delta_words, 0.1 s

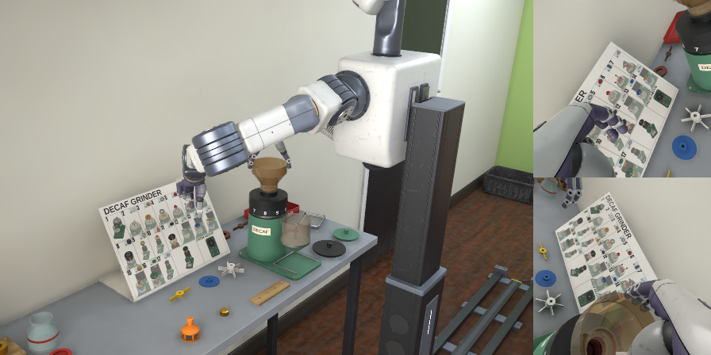R 26 623 1749, 0 100 0, -100 0 -1, 96, tips 15 -18 119, 22 111 121, 4 110 123, -12 107 121, -28 103 103. L -184 669 1487, 0 100 0, 27 0 -96, 67, tips 15 -6 125, 24 -87 126, 6 -88 126, -10 -41 66, -22 -39 60. Base. Camera 961, 1 36 93, 100 -3 0

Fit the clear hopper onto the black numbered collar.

R right 1 down 3 near 1 tipaway 0t498508502i499488504m500496501r501496501l500500500 L right 0 close 1t500500500i500499500m500500500l500500500
